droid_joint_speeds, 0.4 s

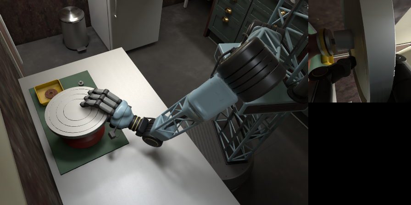R joints -54 61 -27 118 69 -79 15, 754 140 152, 87 -45 21, -26 -5 97, 2, tips 0 -18 175, 30 5 176, 0 8 178, -30 12 178. Torso joints 527. Camera 649 718 892, -15 -59 -79, -99 14 8

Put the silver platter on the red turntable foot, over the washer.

[-0.01, 0.01, 0.00, -0.01, 0.02, 0.07, -0.27, 1.00, 0.000, 0.000, 0.000, 0.000, 0.000, 0.000, 0.000, 0.000, 0.000, 0.000, 0.000, 0.000, 0.000]
